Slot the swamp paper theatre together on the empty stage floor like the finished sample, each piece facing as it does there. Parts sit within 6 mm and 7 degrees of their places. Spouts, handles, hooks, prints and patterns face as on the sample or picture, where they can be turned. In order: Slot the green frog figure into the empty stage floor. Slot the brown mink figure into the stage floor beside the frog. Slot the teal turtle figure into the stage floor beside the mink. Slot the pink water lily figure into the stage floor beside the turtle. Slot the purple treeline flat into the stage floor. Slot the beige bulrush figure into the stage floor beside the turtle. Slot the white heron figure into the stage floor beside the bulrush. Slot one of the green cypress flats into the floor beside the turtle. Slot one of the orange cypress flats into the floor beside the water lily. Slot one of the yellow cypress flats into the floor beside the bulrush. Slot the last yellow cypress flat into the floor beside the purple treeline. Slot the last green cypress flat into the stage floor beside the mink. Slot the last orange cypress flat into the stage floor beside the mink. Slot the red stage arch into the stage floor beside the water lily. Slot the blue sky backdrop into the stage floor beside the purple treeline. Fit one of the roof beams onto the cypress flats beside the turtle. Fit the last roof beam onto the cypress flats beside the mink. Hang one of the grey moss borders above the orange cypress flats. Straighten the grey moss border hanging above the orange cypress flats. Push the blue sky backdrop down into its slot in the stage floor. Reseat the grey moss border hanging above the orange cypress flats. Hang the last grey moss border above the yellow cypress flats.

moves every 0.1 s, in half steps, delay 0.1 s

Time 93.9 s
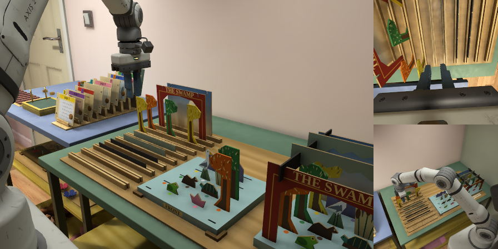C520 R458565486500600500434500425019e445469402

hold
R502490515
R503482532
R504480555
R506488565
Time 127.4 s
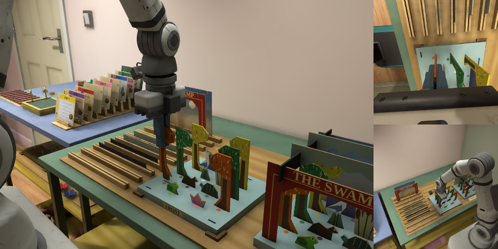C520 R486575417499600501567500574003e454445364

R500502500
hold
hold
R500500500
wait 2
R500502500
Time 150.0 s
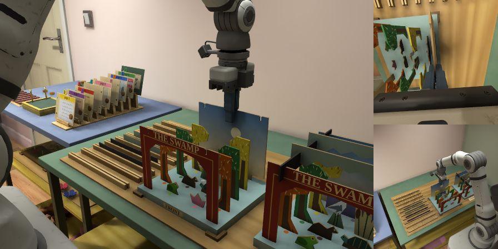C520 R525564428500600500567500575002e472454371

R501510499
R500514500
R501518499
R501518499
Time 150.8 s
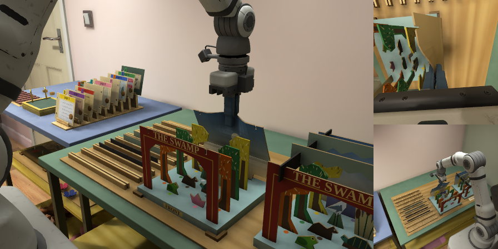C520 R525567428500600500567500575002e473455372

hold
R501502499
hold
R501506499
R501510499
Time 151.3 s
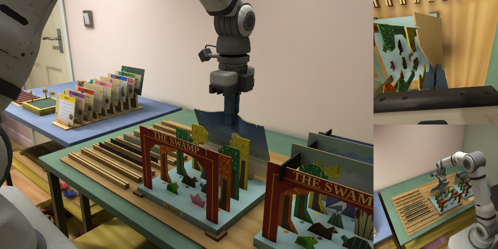C520 R525567428500600500566500575002e473455372

hold
hold
hold
hold
R501502499
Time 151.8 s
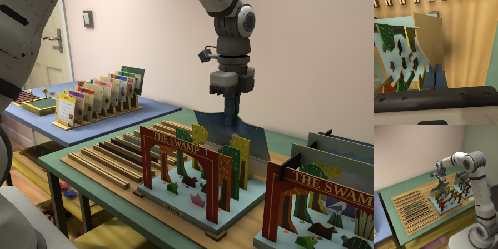C520 R525567428500600500566500575002e473455372

hold
R501504499
R501508499
hold
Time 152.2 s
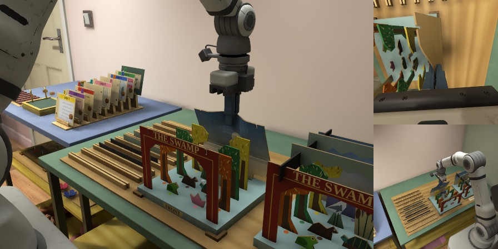C520 R525567428500600500566500575002e473455372

R501508499
hold
hold
hold
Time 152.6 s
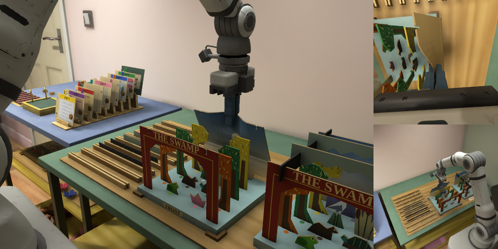C520 R525567428500600500566500575002e473455372

R500504497
R500502500
hold
R500508500
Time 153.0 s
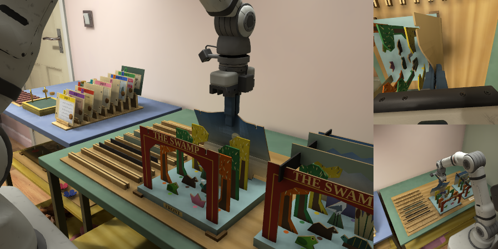C520 R525567428500600500567500575002e473455372

hold
hold
hold
hold
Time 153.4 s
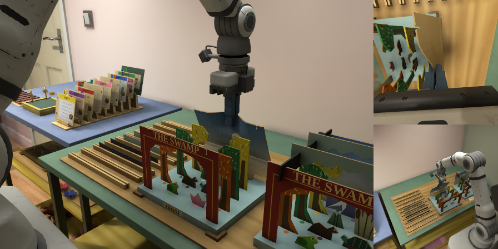C520 R525567428500600500567500575002e473455372

R500502500
hold
R500506500
hold
hold
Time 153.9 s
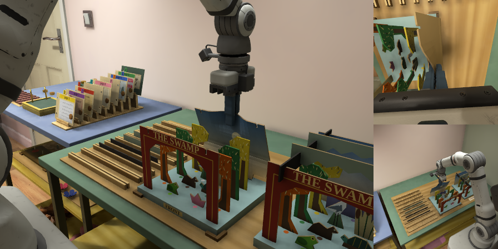C520 R526567428500600500567500575002e473455372

hold
hold
R500502500
hold
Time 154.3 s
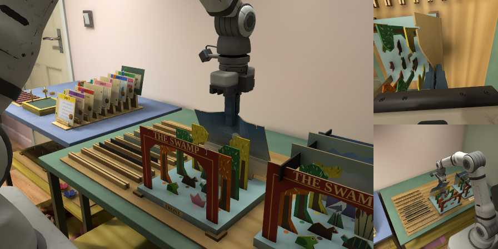C520 R526567428500600500567500575002e473455372

R500506500
R499510499
hold
hold
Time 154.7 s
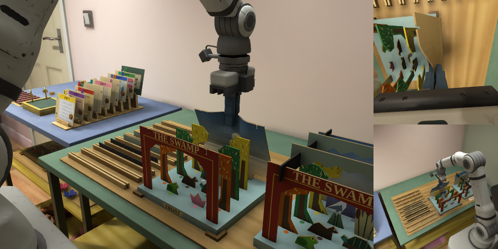C520 R526567428500600500567500575002e473455372

R500506500
hold
hold
R499504499
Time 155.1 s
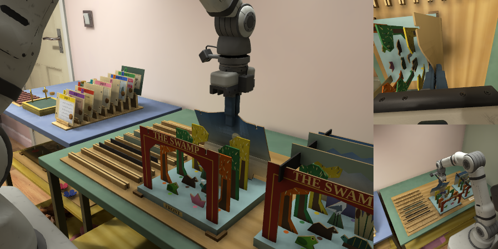C520 R526567428500600500567500575002e473455372

R499500499
R499502499
R500508500
hold
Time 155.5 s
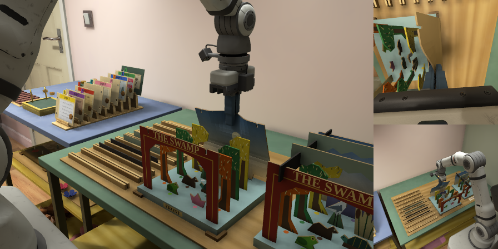C520 R525567428500600500567500575002e473455372

hold
hold
hold
R500504500
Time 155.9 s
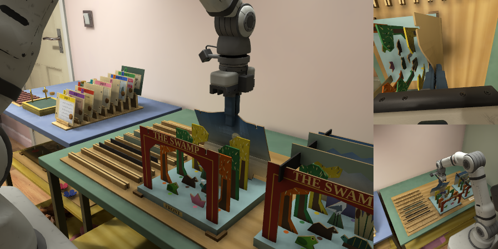C520 R526567428500600500567500575002e473455372

R500502500
hold
R500508500
hold
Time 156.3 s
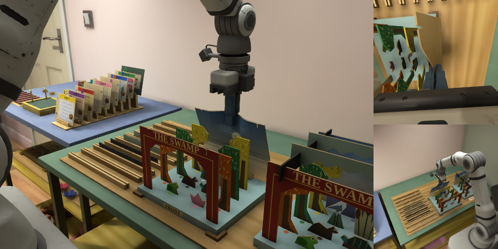C520 R526567428500600500567500575002e473455372

hold
hold
hold
R501504499
R501502499
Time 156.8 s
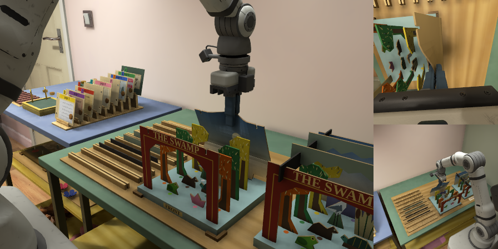C520 R526567428500600500567500575002e473455372

hold
R501508499
hold
hold
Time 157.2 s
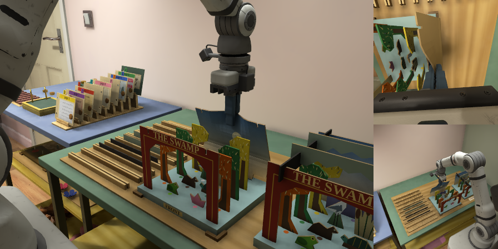C520 R526567428500600500567500575002e473455372

hold
R500502497
R500496497
R500492497
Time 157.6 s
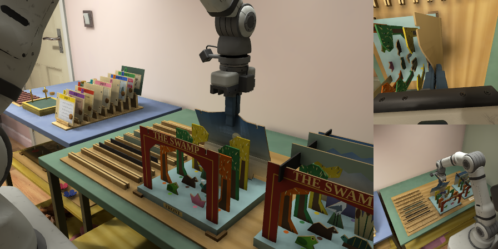C520 R526567428500600500567500575002e473455372

R500492500
R500492500
R501492499
R498490496
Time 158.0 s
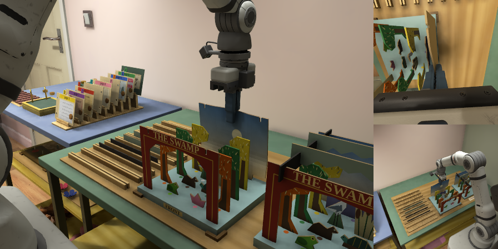C520 R526565428500600500567500575002e472455371

R496490496
hold
R499498499
hold
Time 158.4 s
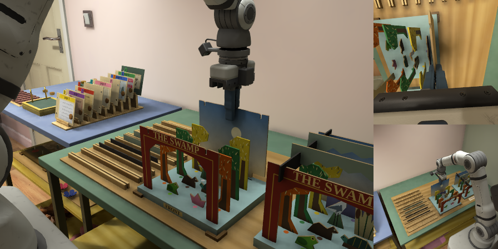C520 R525563428500600500567500575002e472454371

hold
hold
R500502500
R500506500
R500508500
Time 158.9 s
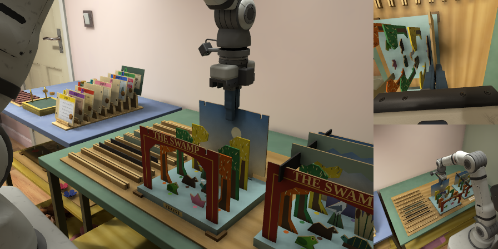C520 R525563428500600500567500575002e472454370

R500508500
R500506500
R500506500
R500506500
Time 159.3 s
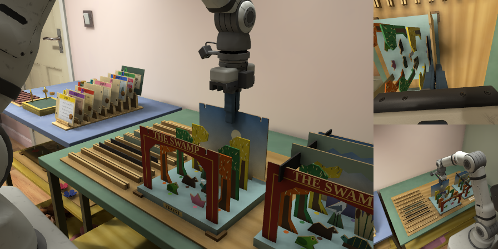C520 R525565428500600500567500575002e472455371

R500500500
hold
hold
hold
hold
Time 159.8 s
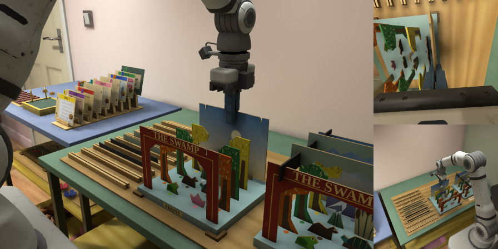C520 R525565428500600500567500575002e472455371

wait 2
R499500499
R499504499
R500508500
R500510500
R500510500
R499508499
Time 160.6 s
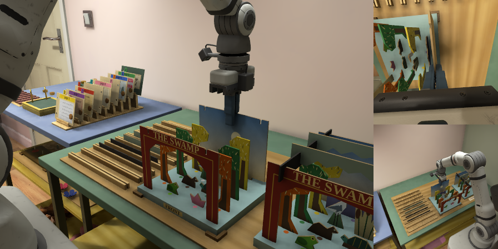C520 R525567428500600500567500575002e473455372

R500506500
hold
hold
hold
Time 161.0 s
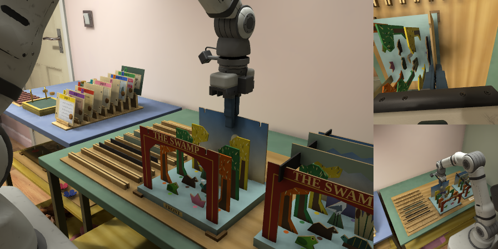C520 R525568428500600500567500575002e473455372

R499500499500500500519
hold
hold
hold
hold
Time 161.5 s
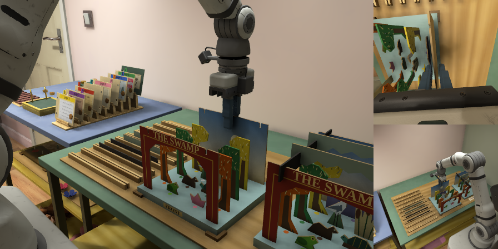C520 R525568428500600500567500575018e473455372

hold
hold
hold
R500482500
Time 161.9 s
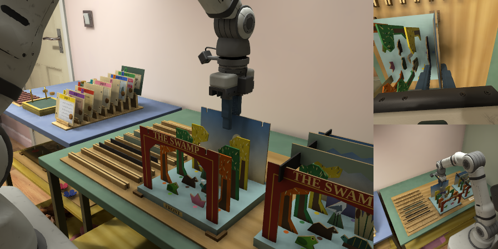C520 R525568428500600500567500575021e473455372

R500464500
R497436500500504500500
R490424502500510500500
R476436508500526500500
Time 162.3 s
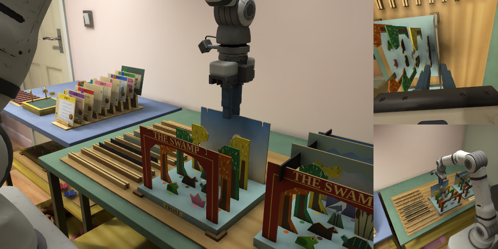C520 R525559428500600500568500573021e471453370

R458466516500544500500
R438504525501568501500
R421530528501586501500
R410544532501598501500
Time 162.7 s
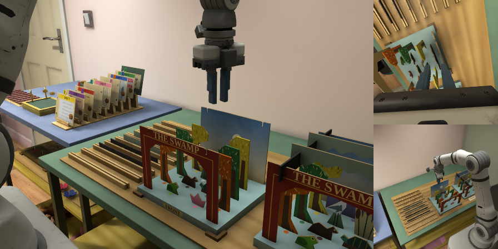C520 R516555431500600500589500545021e465450368

R404548535500604503497
R401550538500608503500
R401550535500608503500
R403548536501608501500
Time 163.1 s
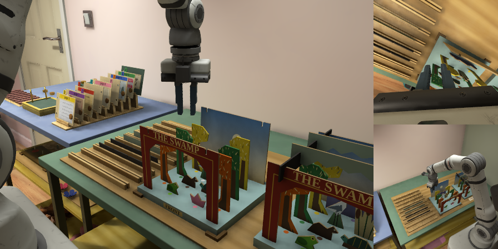C520 R497564439500600500597500475018e459450372

R401548535501610501500
R401548535501610501500
R401550538500608503500
R403548536500608503500
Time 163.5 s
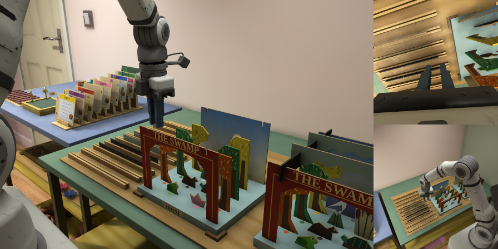C520 R477574446501600500554500416018e453453380

R403550536501608501500
R401548535501608501500
R404548535501606501500
R415542531501596501500
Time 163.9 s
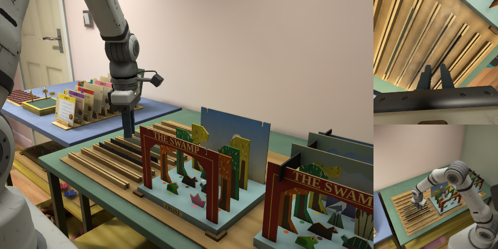C520 R457584453500600500482500402018e446457389

R431534526501580501500
R453522517501554501500
R472514510500532503500
R488506505501516501500
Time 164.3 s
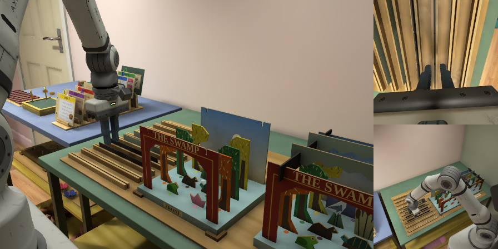C520 R445591458501600500438500421018e439462396

R493502502500508500500
R494500500500504500500
hold
hold
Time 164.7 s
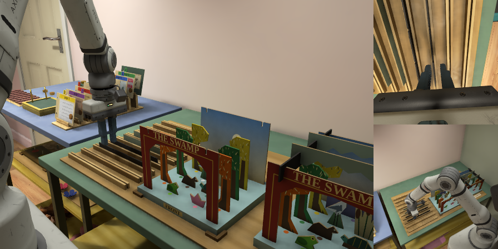C520 R443591459500600500434500425018e438463397

R500500500
R500500500500502500500
hold
R500500500500500500500
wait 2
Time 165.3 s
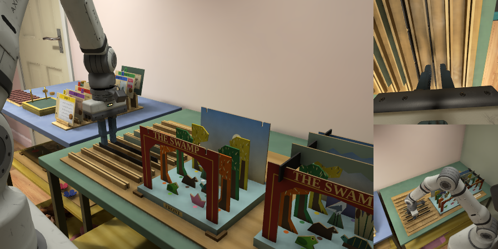C520 R443591459500600500433500426018e438463397

R510496504
R525492509
R542490516
R554494521
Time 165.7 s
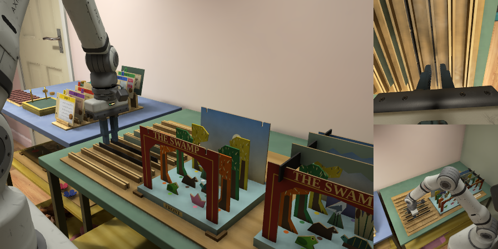C520 R445590460500600500433500425018e440463397

R549512520
R536530514
R519538509
R507532504
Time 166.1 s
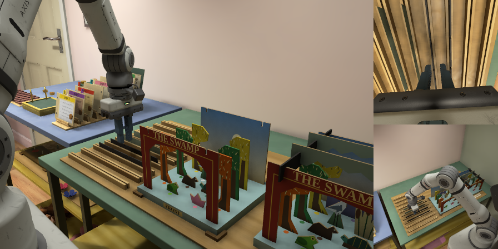C520 R454593463500600500433500426018e444466400

R501520501
hold
hold
R499498499500500500482
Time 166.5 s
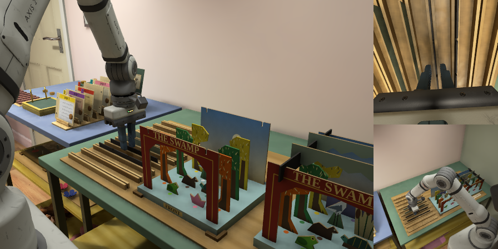C520 R455597464500600500433500426018e445469402

hold
hold
hold
hold
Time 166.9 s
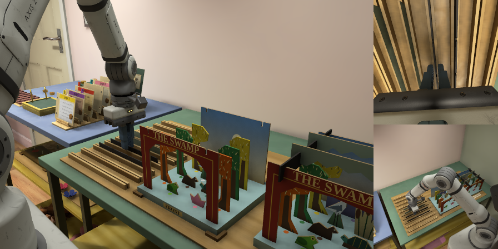C520 R455597464500600500433500425005e445469402

hold
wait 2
R500482500
R501460499
R508428494500498500500
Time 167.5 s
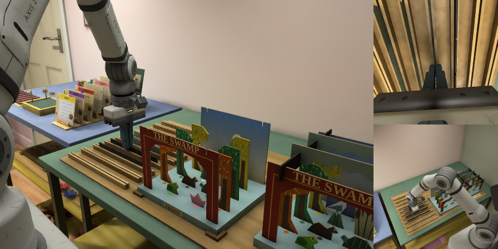C520 R455596464500600500433500426002e445468402

R516406485500496500500
R538394467500490500500
R558398447500486500500
R576408434500482500500
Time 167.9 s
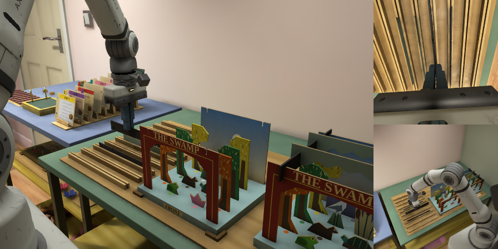C520 R459579461500600500436500423002e445459391

R583416429500480500500
R589428424499478499500
R595440418499476499500
R599454414499474499500
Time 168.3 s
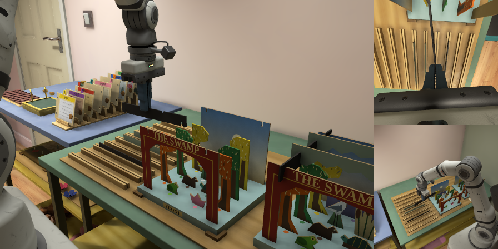C520 R475562447499600501447501415002e449449375

R600464412500474500500
R603476409500474500500
R604482411499474499500
R597488415497476500500
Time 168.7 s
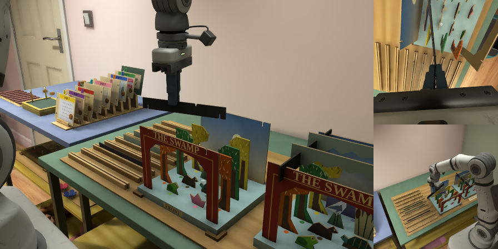C520 R494554429499600502463501407002e454444362

R588488426499478499500
R566492444499484499500
R545494462499488499500
R522498482
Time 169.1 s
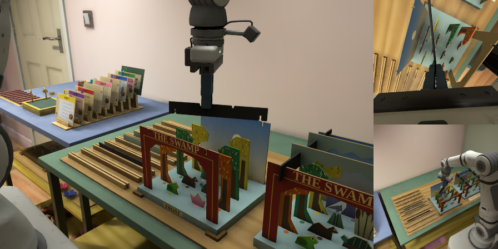C520 R511551414498600501477501403002e458444356

hold
hold
hold
R503502494500490500500
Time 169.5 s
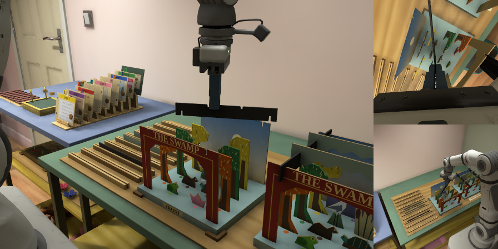C520 R514551411499600500480500402002e459444355

R505502486500476500500
R510504471500456500500
R513504458500436497500
R517506448500418497500
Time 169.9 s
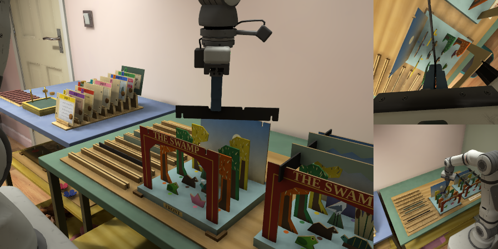C520 R515552409498600500495500400002e459443354

R517506442500410497500
R517508445499412499500
R514506451499424499500
R511504467499448499500
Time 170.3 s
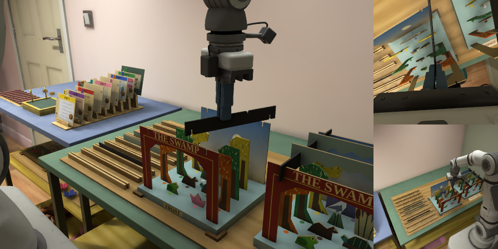C520 R518553398500600500551500414002e458442350

R506502481500470500500
R502502491500484500500
R501500496500490500500
hold
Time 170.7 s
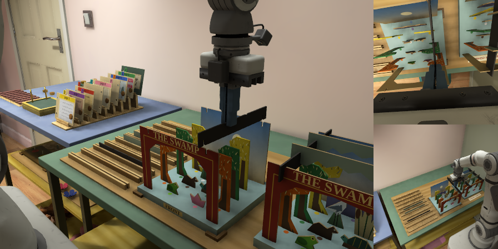C520 R520554393500600500572500431002e458442348

R501498499500496500500
R501500499
hold
hold
